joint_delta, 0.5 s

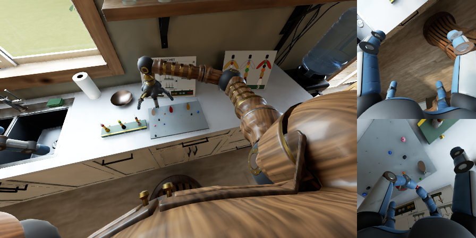R joints 28 72 -85 100 73 -98 67, 660 -34 119, 0 0 -100, 100 4 0, 6, tips 0 -13 162, 116 0 177, 0 12 162, -117 0 177. L joints 100 101 -38 144 -40 107 -24, 265 361 484, 0 0 -100, 15 -99 0, 195, tips 0 110 179, 110 0 179, 0 -110 179, -110 0 179. Torso joints 429. Base. Camera 102 -19 750, 52 -17 -84, -30 -95 0

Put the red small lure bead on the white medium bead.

R363528536447525485531494t500502499i500500500m500496497r501500500 L500501502499502500501500r500500500 T499 B500500500
